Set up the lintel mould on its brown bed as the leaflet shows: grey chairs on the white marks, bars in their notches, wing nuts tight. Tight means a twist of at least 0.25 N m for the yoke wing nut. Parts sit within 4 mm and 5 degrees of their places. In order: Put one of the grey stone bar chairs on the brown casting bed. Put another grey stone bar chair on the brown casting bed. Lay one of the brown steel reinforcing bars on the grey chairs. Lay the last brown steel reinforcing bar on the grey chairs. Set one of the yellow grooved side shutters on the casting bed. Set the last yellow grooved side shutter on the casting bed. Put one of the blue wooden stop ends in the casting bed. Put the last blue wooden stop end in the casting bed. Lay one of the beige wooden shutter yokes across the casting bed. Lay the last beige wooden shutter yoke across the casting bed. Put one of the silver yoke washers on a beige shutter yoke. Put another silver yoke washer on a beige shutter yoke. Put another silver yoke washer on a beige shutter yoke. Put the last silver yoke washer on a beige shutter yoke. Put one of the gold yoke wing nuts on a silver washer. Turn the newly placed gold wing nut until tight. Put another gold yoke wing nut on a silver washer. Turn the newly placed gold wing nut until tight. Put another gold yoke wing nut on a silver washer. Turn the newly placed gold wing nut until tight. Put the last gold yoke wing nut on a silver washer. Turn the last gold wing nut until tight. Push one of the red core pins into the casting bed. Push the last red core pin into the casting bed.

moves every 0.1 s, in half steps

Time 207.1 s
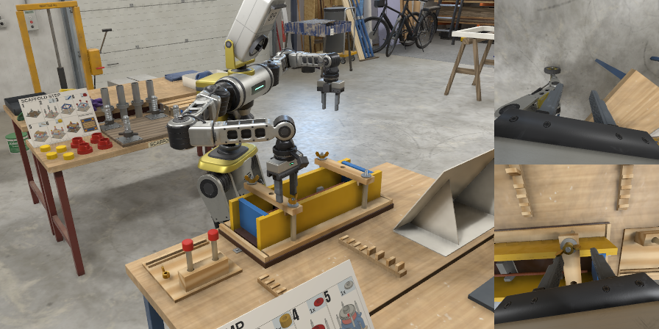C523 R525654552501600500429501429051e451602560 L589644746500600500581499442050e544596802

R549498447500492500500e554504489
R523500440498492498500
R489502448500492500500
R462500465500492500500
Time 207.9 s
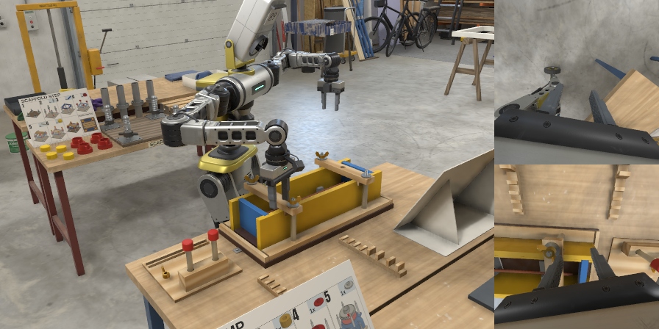C523 R517654547502600500438501421052e446600562 L589644746500600500581499442050e544596802

R509500550500490500500
R538500535502490502500
R556500513502492502500
R568500483500492500500
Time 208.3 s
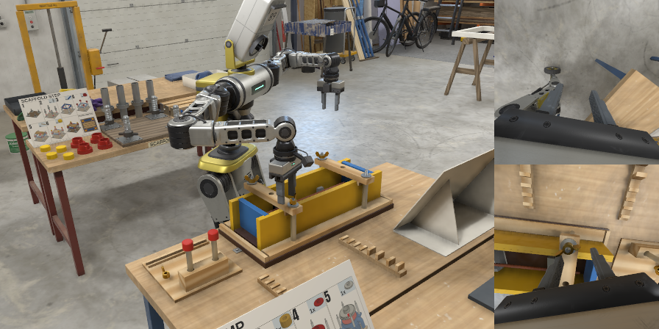C523 R525655552501600500443500418052e451602560 L589645746500600500581499442050e544596802

R557498459500490498500
R533498444500492498500
R499500446500492498500
R469500458500492500500
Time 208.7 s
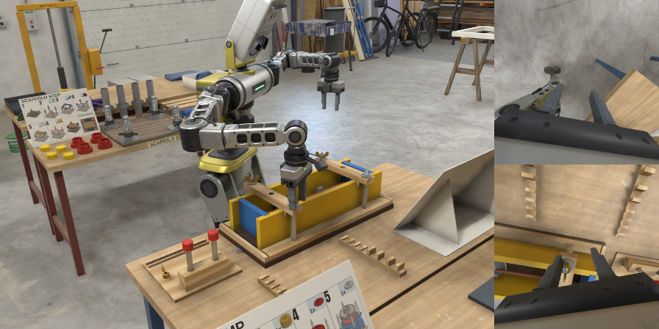C523 R530655541502600501449501414052e459603559 L589645746500600500581500442050e544596802

R450502483498492500500
R436502511498492500500
R442502535500492500500
R465502548500492502500
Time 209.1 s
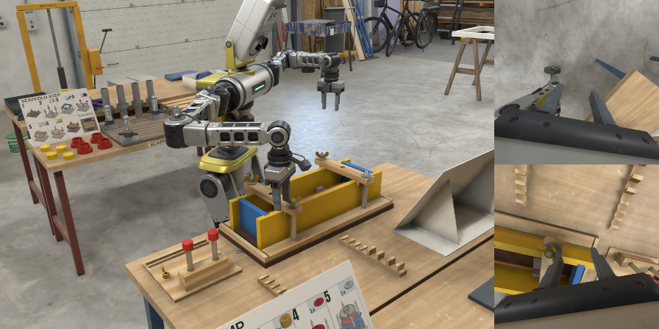C523 R518655545502600500454501411052e448601561 L589644746500600500581500442050e544596802

R501500552500490500500
R531500544500490500500
R552500523502490502500
R568500495502492502500e568512485
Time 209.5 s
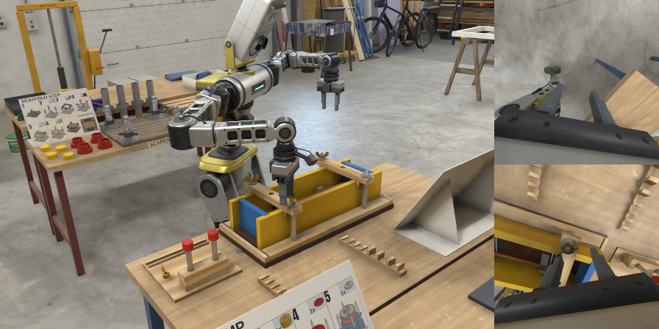C523 R525655551501600500461500408051e451602560 L589644746500600500581499442050e544596802

R566500469500492500500e564508489
R545498451500492498500e546504493
R509500448500492498500
R477500452500492498500
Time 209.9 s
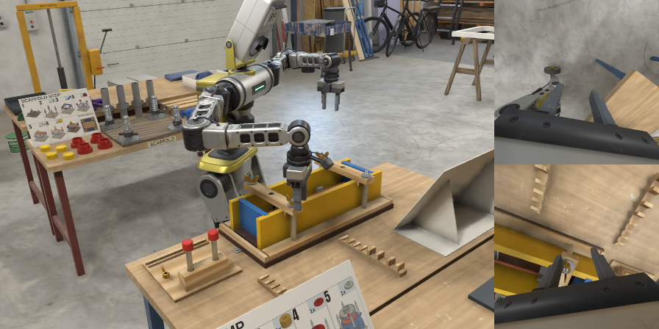C523 R533655543502600501466501406052e461603559 L589645746500600500581500442050e544597802

R454500473498492500500
R436502499498492500500
R438502523500492500500
R457502541500490502500
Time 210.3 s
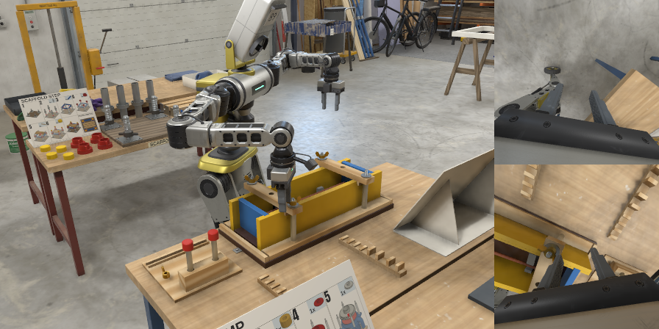C523 R520655543502600500472501404052e450601560 L589644746500600500581499442050e544597802

R489500550500490502500
R523500548500492500500
R548500531502492500500
R568500509502490500500
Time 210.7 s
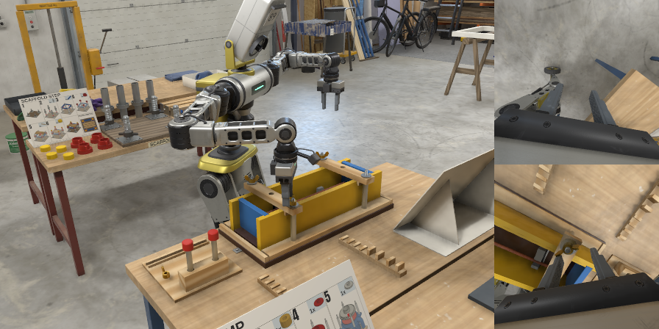C523 R526655550501600500478500402051e452602560 L589644746500600500581499442050e544597802

R568498487500492500500
R548498471
R518500482
R492504512
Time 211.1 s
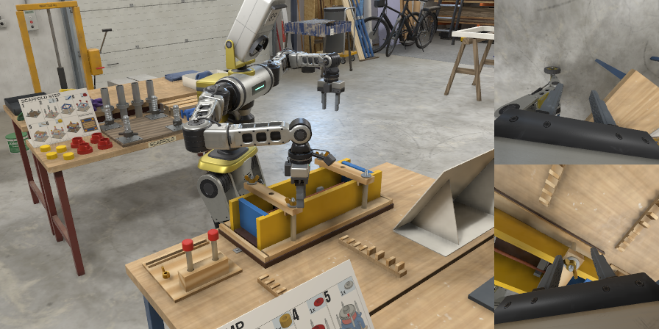C523 R534655547501600500481501402052e462604559 L589645746500600500581500442050e544597802

R478512530
R472520530
R478520518
R488512506
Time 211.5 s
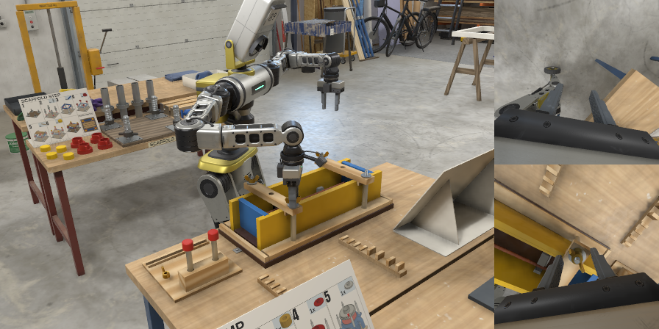C523 R529659553502600500481500402052e456604559 L589645746500600500581500442050e544597802

hold
hold
hold
R502500500500500500460
R502500500500500500460
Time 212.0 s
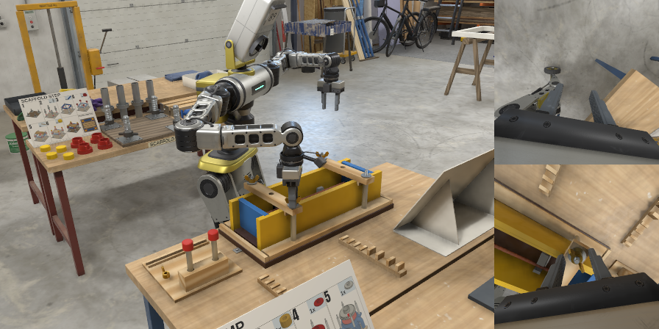C523 R528659553502600500481500402044e456604559 L589645746500600500581500442050e544597802

R500500500500500500460
R500500500500500500480
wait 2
R500500500502522500500
R500500500502560500500
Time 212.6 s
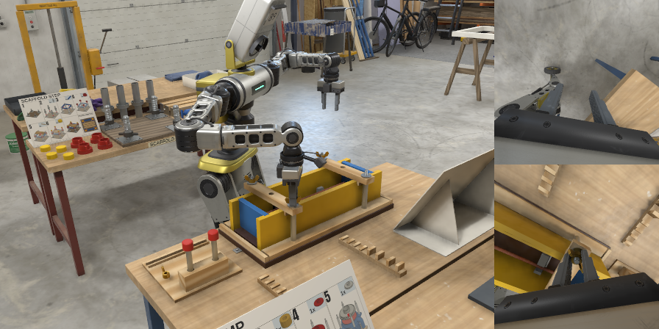C523 R529659553502600500475501403019e456604559 L589645746500600500581500442050e544597802

R500500500502586500500
R500500502502596500500
R500500502502598500500e498496500
R500500502502598500500
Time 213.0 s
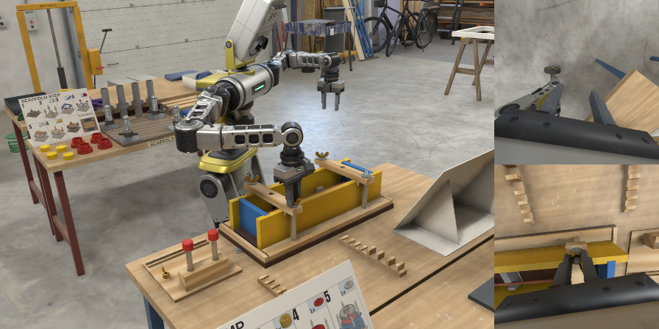C523 R528659552502600500420501440019e456604559 L589644746500600500581500442050e544596802

R500500502502600500500
R500500502502600500500
R502500502502590498500
R502500500502576498500
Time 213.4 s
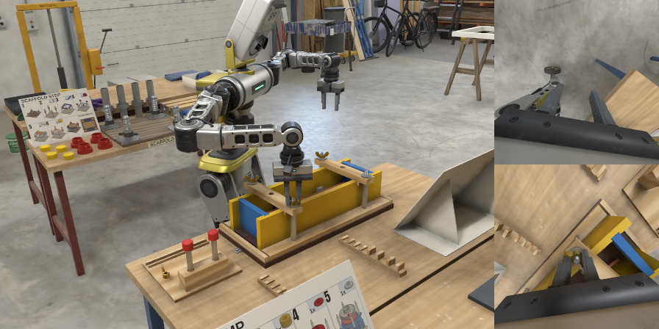C523 R528659553501600500400501506021e456604559 L589645746500600500581500442050e544596802

R502500500502552498500
R502500500502526500500
hold
hold
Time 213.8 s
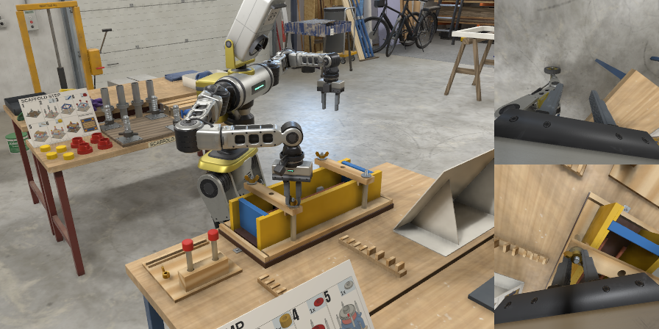C523 R528659553501600500404501528020e456604559 L589645746500600500581500442050e544596802

R502500500500504498515
hold
R500500500502502500500
hold
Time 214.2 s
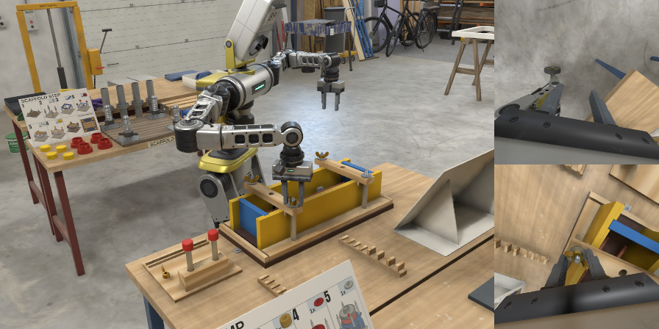C523 R529659553502600500404502529035e456604559 L589645746500600500581500442050e544596802

R500496500
R500482500
R498464500
R492444498500498500500
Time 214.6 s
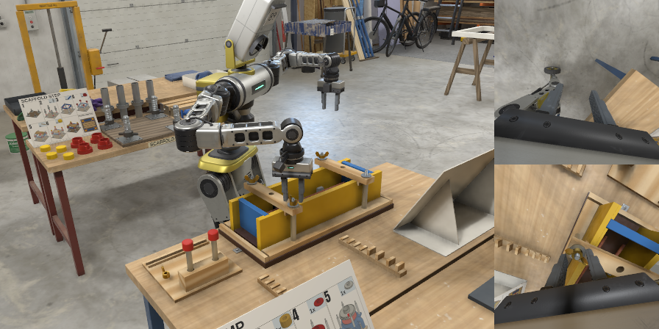C523 R528655553502600500404502529035e456603559 L589645746500600500581500442050e544596802

R482438494500496500500
R460462487500490500500
R436496479500482502500
R414526469500476502500
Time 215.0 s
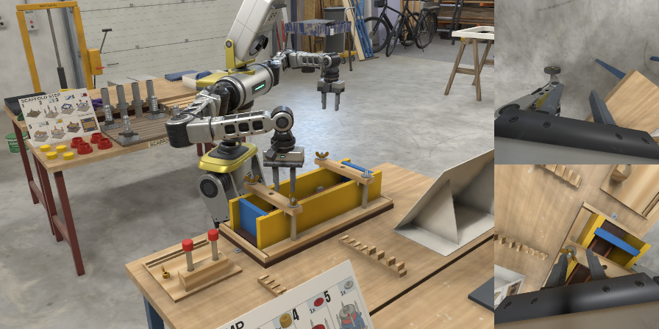C523 R522647551502600500403502524035e448600561 L589645746500600500581500442050e544596802

R400544465500472500500
R392550463500470500500
R392550463500470500500e425478539
R392550463500470500500e431484543
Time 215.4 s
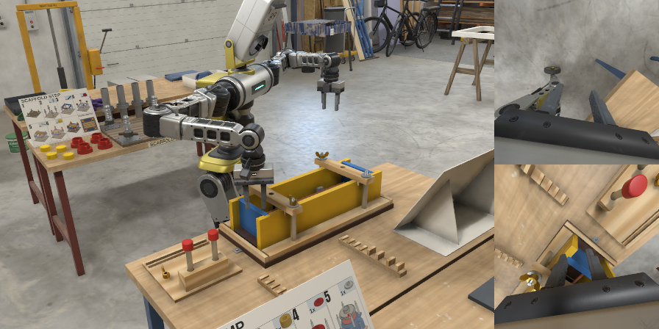C523 R497657543501600500400501500035e430595569 L589645746500600500581500442050e544596802

R392550463500470500500
R390550463500470502500
R392550465500470502500
R392550463498470500500
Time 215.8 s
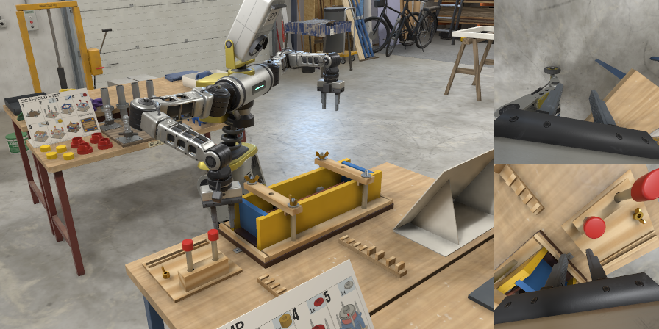C523 R474668535501600501402501478035e420591577 L589645746500600500581499442050e544596802

R390550463498470500500
R390550463500470502500
R394550463500470502500e490510508
R400548465498470500500
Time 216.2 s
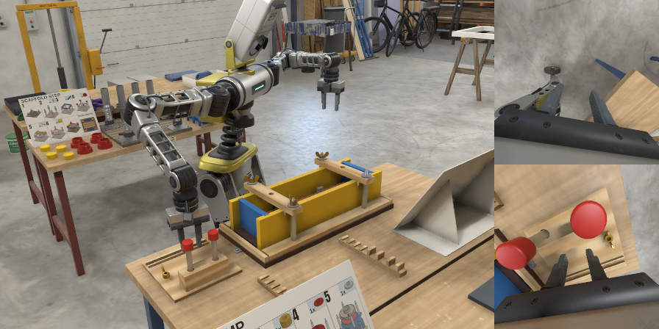C523 R450679527500600501409501458035e416590581 L589645746500600500581500442050e544596802

R408542469498472500500
R430532477498480500500
R456520485500486500500
R478510492
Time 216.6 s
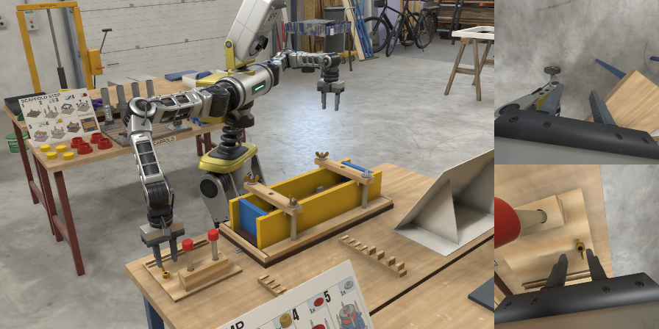C523 R435686522501600501417501444035e416593580 L589645746500600500581499442050e544596802

hold
hold
hold
hold
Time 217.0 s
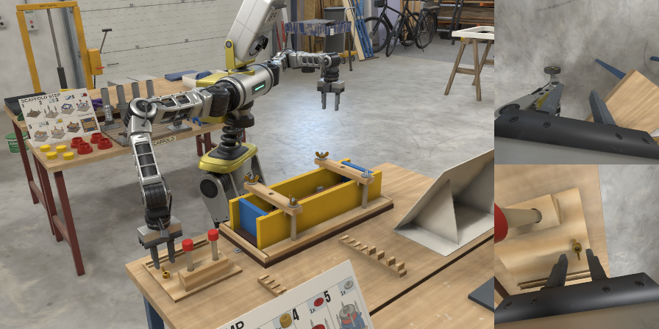C523 R434687522501600501418501443035e417593580 L589645746500600500581500442050e544596802

hold
hold
R500512498498500500500
R500524496
R502534498
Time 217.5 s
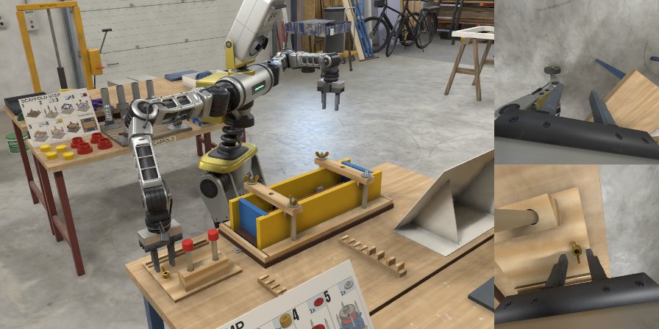C523 R434689522500600500418500443035e417594579 L589645746500600500581500442050e544596802

R500538498
R500532500
R500522500
R500510500500498502500
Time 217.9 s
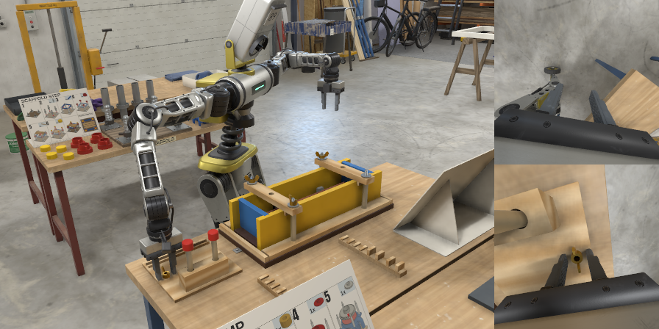C523 R434696521501600500418500443035e420596576 L589645746500600500581500442050e544596802

hold
R500500500
hold
R500500500500500500465
hold
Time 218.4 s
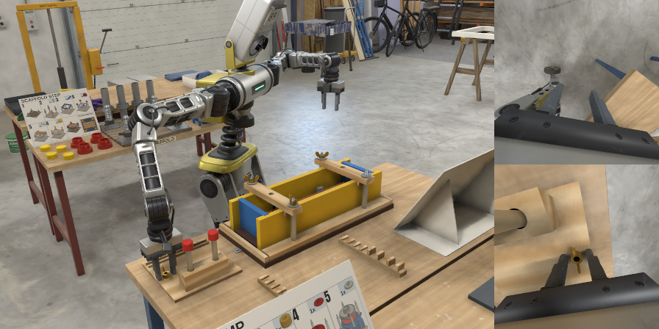C523 R434697521500600500418500443031e421596576 L589645746500600500581500442050e544596802

hold
hold
R500498500
R500482500
R504462502
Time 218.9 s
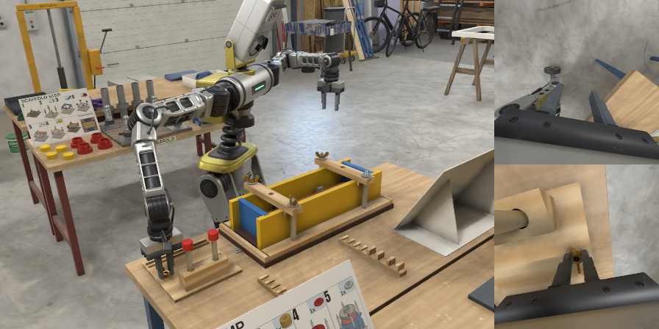C523 R434695521500600500418500443020e420595576 L589645746500600500581500442050e544596802

R518442512500498500500e472482526
R540432521500492500500e470480530
R570434535500486500500
R597444547500482500500
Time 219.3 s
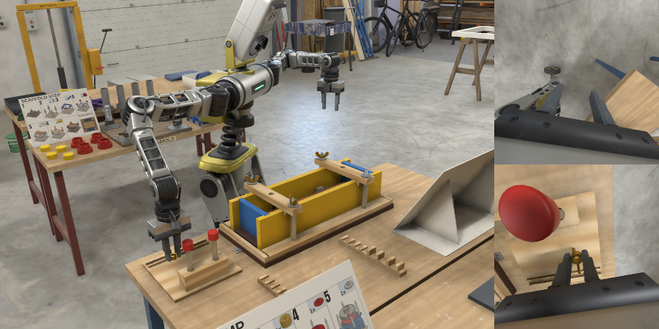C523 R443682526500600499421499438020e415591582 L589645746500600500581500442050e544596802

R611452553500480500500
R613454555502478500500e506498494
R615454556502478500500e510506488
R615452556502478498500
